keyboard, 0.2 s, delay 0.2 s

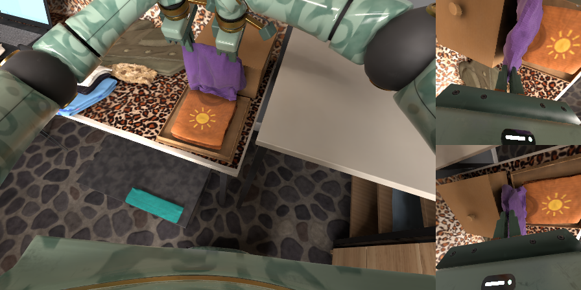R 43 341 483, 10 93 34, -29 36 -89, 5. L -79 340 529, 12 93 34, -29 36 -89, 7. Base. Head 5 60. Camera 559, 0 87 50, 100 0 0

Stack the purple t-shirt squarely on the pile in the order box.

R> a3 f9 s9 x2 L> a2 f8 s9 x2
